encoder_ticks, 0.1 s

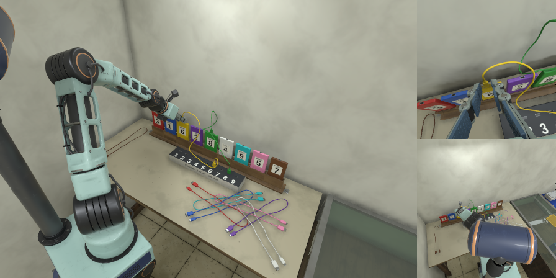R joints -68 33 -38 110 1 4 28, 579 329 186, 67 16 -73, 22 -98 -1, 24. Torso joints 346. Base. Camera -60 -457 865, 57 53 -62, 70 -72 3
1271,2424,1617,3294,2065,2091,2369,24,346,0,0,2048

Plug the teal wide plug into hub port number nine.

1270,2424,1616,3293,2065,2092,2369,24,346,0,0,2048
